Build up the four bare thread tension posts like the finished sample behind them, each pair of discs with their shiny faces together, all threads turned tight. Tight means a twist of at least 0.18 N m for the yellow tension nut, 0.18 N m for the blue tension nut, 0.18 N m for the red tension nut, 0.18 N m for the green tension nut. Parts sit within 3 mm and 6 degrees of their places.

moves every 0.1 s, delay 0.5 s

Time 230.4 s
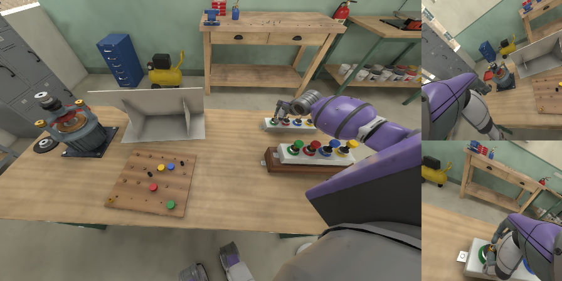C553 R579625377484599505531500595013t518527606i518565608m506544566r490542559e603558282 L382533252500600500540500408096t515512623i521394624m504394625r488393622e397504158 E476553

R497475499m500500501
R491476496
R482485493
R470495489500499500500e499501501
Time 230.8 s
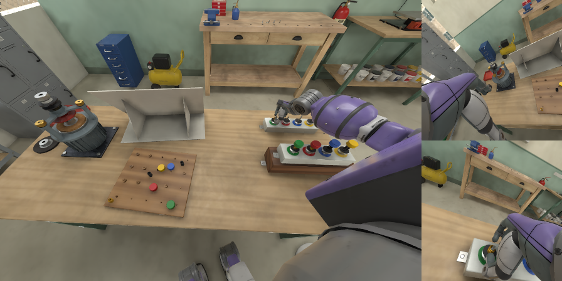C553 R579624377484599505531500595016t517525606i518568608m506544573r490540565e603558282 L382533252500600500540500408096t515512623i521394624m504394625r488393622e397504158 E476553

R458499484500498500500
R453500480500496500500
R451502477499493500500
R450503476499491500500
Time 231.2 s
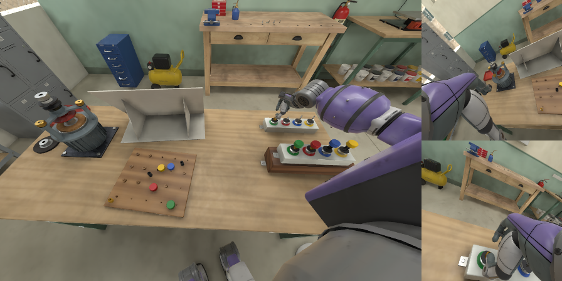C553 R576615376485599505531500595016t517526606i518568608m506544574r490540566e606553282 L382533252500600500540500408096t515512623i521394624m504394625r488393622e397504158 E476553

R451502476500490501500
R451503475500490501500
R452503474500490500500
R452503474500489500500e485517505
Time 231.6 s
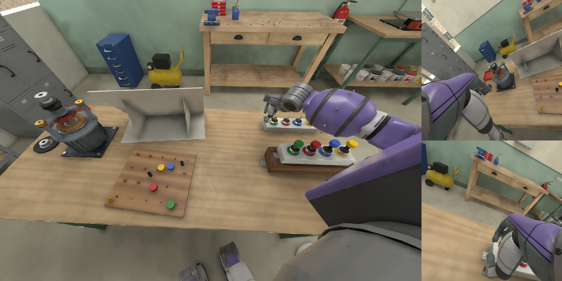C553 R558614369485599505527500596016t517526606i518568608m506544574r490540566e605555282 L382533252500600500540500408096t515512623i521394624m504394625r488393622e397504158 E476553

R451504473500489500500
R453503474500489501500
R452503472499489501500
R453504473499489500500
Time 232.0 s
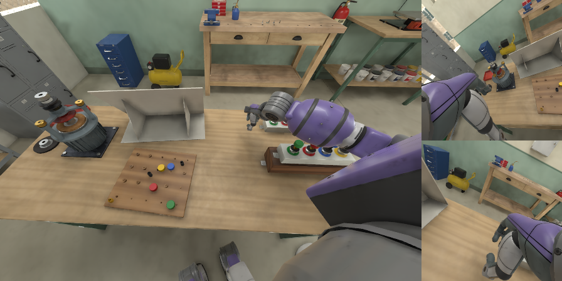C553 R537615358484599502513500599016t517526606i518568608m506544574r490540566e600563283 L382533252500600500540500408096t515512623i521394624m504394625r488393622e397504158 E476553

R453504474500490500500
R451503473500489500500
R453503473500489500500e470517505
R452504472500489500500e468515505
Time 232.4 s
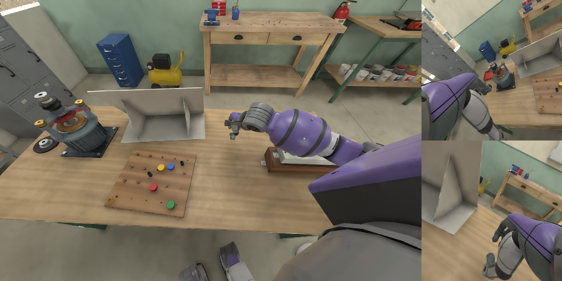C553 R516616347483599500496500600016t517526606i518568608m506544574r490540566e592572284 L382533252500600500540500408096t515512623i521394624m504394625r488393622e397504158 E476553

R453504473500490500500e466515503
R452503473500490501500e464514502
R452504473499489501500
R452503473499489500500
